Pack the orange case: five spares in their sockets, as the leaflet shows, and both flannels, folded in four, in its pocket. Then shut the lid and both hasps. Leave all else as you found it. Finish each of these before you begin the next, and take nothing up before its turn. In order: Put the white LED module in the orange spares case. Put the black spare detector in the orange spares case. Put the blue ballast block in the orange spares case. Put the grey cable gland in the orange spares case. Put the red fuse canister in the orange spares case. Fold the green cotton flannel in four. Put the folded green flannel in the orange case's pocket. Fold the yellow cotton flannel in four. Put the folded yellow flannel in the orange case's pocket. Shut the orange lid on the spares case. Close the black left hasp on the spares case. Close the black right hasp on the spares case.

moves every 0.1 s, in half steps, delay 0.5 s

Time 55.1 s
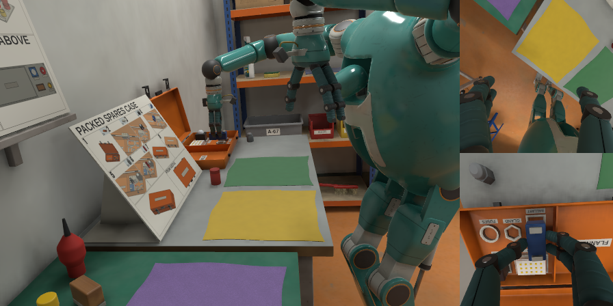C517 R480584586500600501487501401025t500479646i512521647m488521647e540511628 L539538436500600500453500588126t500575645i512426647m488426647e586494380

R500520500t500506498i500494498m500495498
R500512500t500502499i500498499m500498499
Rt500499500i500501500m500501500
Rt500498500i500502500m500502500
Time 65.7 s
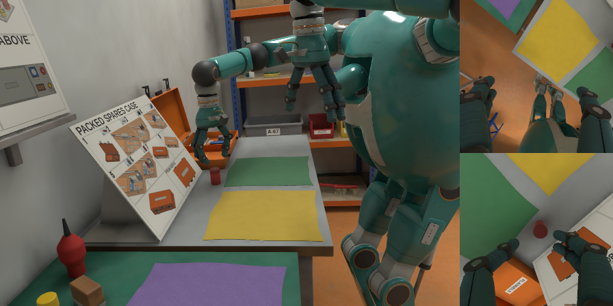C517 R481581499501600501421501439054t500464645i512535647m488535647e518517565 L539538436500600500453500588126t500575645i512426647m488426647e586494380

R496548502t500505500m500495500
R498552502t500505500i500495500m500495500
R498536502i500497499
R500518500t500511498i500491498m500491498
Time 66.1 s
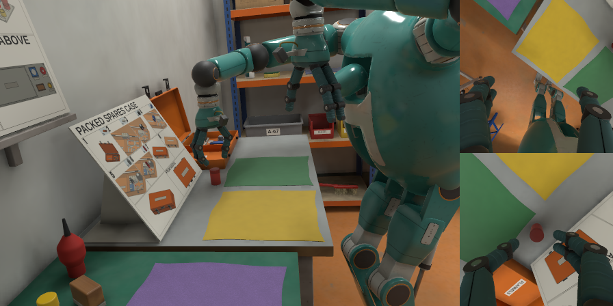C517 R481581498500600500421500439054t500464645i512535647m488535647e519517562 L539538436500600500453500588126t500575645i512426647m488426647e586494380

R500506500t500503499i500497499m500497499
Rt500499500i500501500m500501500
Rt500504501i500495501m500495501
Rt500502500i500499500m500499500
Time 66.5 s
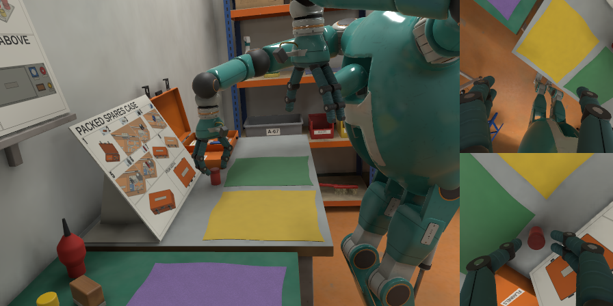C517 R481589498500600500421500439045t500468645i512530647m488531647e519521562 L539538436500600500453500588126t500575645i512426647m488426647e586494380

Rt500512497i500491498m500491498
Rt500504500i500496500m500495500
Rm500497501
Rt500496502i500498501m500503501
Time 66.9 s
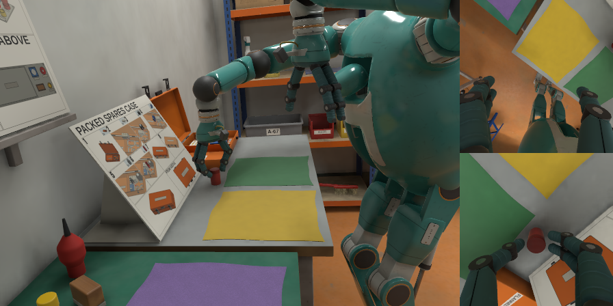C517 R481591498500600500421500439038t500472645i512527646m488527646e520522561 L539538436500600500453500588126t500575645i512426647m488426647e586494380

Rt500500501i500500501m500499500
Rt500514495i500490497m500489496
Rt500526489i500482493m500479493
Rt500529485i500477490m500476490
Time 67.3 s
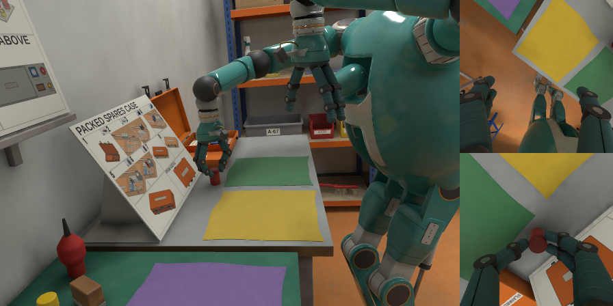C517 R481591498500600500421500439025t500479644i512520646m488521646e520522561 L539538436500600500453500588126t500575645i512426647m488426647e586494380

Rt500525487i500480491m500478491
Rt500524488i500481492
Rt500523489i500482493m500479492
Rt500517493i500486495m500483494
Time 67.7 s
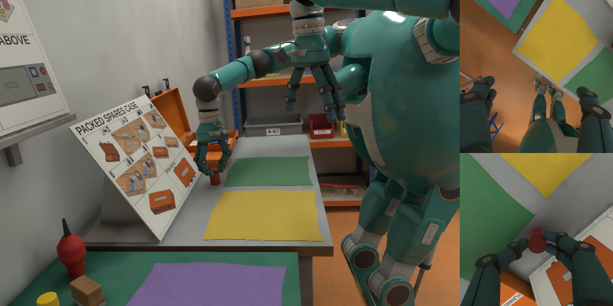C517 R481591498500600500421500439021t500481645i512518646m488520646e520522561 L539538436500600500453500588126t500575645i512426647m488426647e586494380

Rt500514494i500488496m500485495
R500482500500502500500t500514495
R500452500500506500500i500489496m500486496
R501430506500512500500
R502426516500516500500e490456523
R500442540500516500500
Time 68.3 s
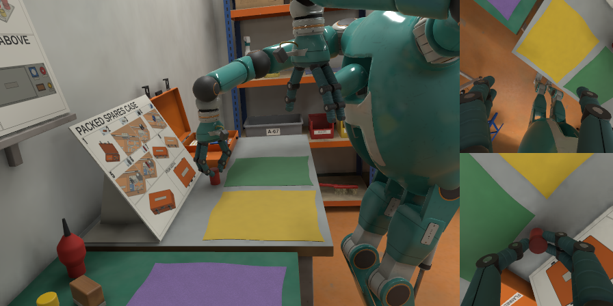C517 R481591499500600500421500439019t500482644i512517646m488520646e520522561 L539538436500600500453500588126t500575645i512426647m488426647e586494380

R502468572500518498500t500514495i500490497m500487496
R502488594500518498500
R502498606500518500500i500491497m500488496
R502498608500518500500t500513495
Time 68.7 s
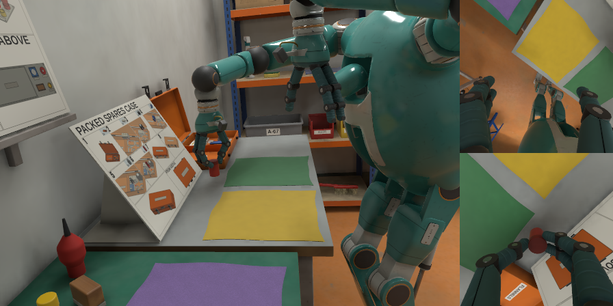C517 R481582499500600500418500443020t500481645i512517646m488520646e519518563 L539538436500600500453500588126t500575645i512426647m488426647e586494380

R502500610502518498500e520492594
R502500610502518498500e526488592
R502500608500518500500t500512495i500492497m500489496e532490587
R504502608500518500500e537492584
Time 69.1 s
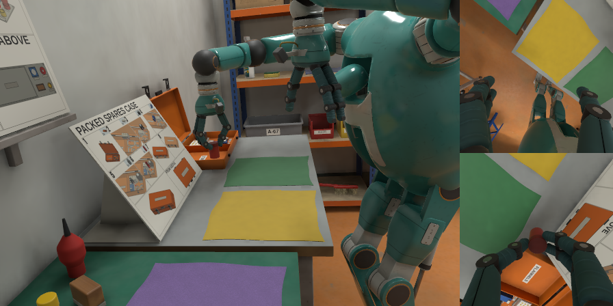C517 R481574513500600500411500454020t500481645i512517646m488519646e518514578 L539538436500600500453500588126t500575645i512426647m488426647e586494380

R502500610500518500500e541490580
R502502610500518498500e542490574
R502500610500518498500e546486569
R502500610502518500500
